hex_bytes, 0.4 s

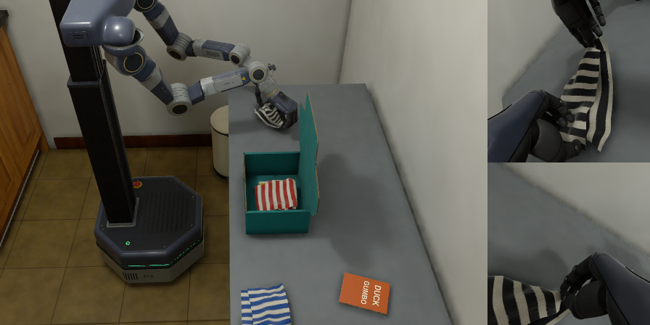R 155 1186 1466, 0 100 -1, 95 0 -32, 0, tips 15 44 122, 21 56 125, 4 54 124, -12 51 122, -28 53 109. L 87 1225 1624, 3 100 -1, -94 4 35, 28, tips 15 -26 124, 21 -69 125, 4 -69 125, -12 -68 122, -28 -70 109. Base. Camera 2044, 0 69 72, 100 0 0

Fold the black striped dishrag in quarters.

800800800800800800FFF8008008008008008008008008008008008008008008007FF80381F800800800D3A8037E78028008267F380081E7F38008188007FF818800800800800
